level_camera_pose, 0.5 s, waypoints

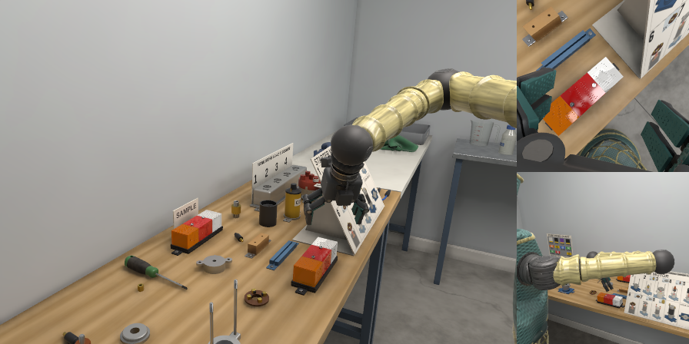R 195 415 938, -3 91 42, 100 0 9, 112. Camera 1435, 1 31 95, 100 -3 0
R549604484497591542600500509112

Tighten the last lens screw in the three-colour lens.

done
